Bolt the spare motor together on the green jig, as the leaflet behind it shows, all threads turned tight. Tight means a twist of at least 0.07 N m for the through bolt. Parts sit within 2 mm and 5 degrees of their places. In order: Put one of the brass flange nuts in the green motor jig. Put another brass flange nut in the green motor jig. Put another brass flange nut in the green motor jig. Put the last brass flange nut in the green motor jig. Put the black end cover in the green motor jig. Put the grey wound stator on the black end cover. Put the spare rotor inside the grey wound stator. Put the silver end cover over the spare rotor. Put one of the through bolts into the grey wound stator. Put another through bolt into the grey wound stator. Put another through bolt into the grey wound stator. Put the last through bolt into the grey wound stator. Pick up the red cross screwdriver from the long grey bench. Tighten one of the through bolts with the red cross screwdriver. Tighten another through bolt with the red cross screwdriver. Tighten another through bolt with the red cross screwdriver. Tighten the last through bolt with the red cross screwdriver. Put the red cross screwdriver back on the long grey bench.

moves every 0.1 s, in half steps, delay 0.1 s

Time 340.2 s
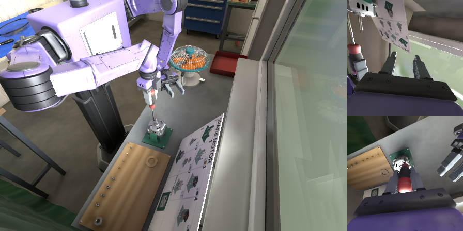C549 R476633385499600500550500587030e423561323 L505643406544506410590501544047e499558452

hold
hold
R499502498497526499500
R499502498497542499500
R501502497497540499500
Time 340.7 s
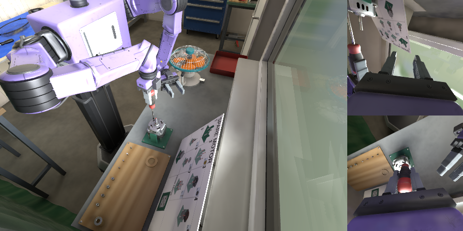C549 R475633385500600500552500585030e422562322 L505643406544506410590501544047e499558452

R501502497500526500500
hold
hold
hold
R502500499498496501500
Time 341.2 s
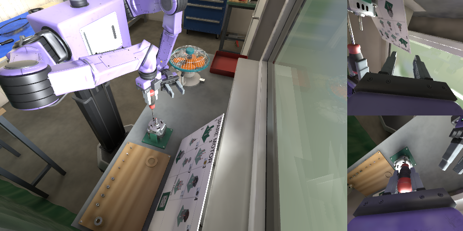C549 R475633385500600500564500577030e422560323 L505643406544506410590501544047e499558452

R502498499498484501500
R502498499498470501500e504514499
R500496500499464498500
R499496498499460498500
R500496500499460498500
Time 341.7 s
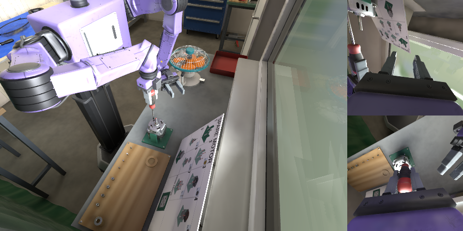C549 R476633385499600500550500586030e422562322 L505643406544506410590501544047e499558452

R500494500498462501500
R500490500498464501500
R500472500498466501500e497500497
R500450500499466498500
R503438503500466500500
